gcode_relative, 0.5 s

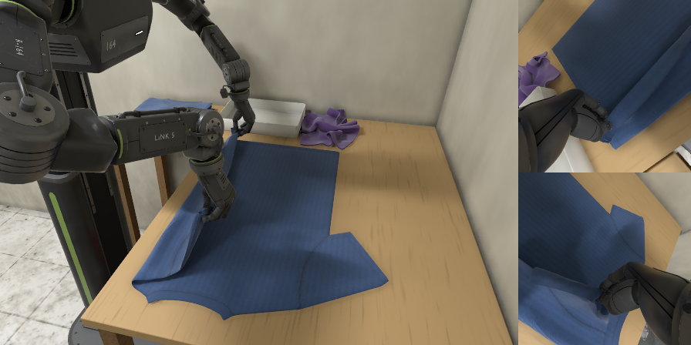R 360 -183 117, -50 0 -87, 87 -1 -50, 0, tips 12 40 101, 19 48 106, 4 49 105, -10 42 102, -24 44 92. L 275 311 53, -49 0 -87, -87 1 49, 0, tips 14 -39 102, 17 -50 105, 3 -47 105, -10 -43 102, -24 -44 92. Base. Camera 610 -768 612, -19 82 -54, 97 23 0

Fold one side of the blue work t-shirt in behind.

T1 G91 G1 X23.3 Y-0.3 Z-30.5 A0.2 B3.1 C0.1 S0.0
T2 G91 G1 X8.3 Y-0.4 Z-8.7 A0.2 B3.3 C0.0 S0.0
